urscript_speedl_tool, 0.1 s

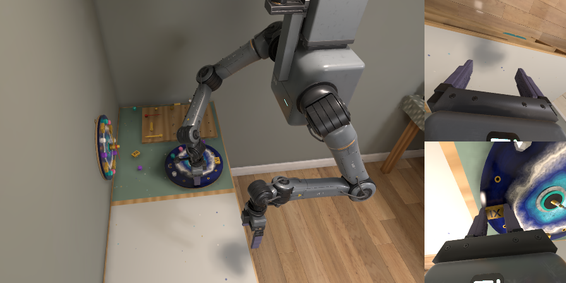R -44 1190 921, 0 100 0, -15 0 99, 37. L 170 1062 570, -6 98 -19, 22 -18 -96, 94. Base. Camera 1233, 2 71 70, 100 -3 0

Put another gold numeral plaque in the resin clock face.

speedl(in_tool([-0.002, -0.001, 0.013, 0.00, 0.00, 0.00]), a=5) # right
rq_move(183) # right
speedl(in_tool([0.000, 0.000, 0.000, 0.00, 0.00, 0.00]), a=5) # left
rq_move(0) # left
set_base([0.000, 0.000, 0.00])
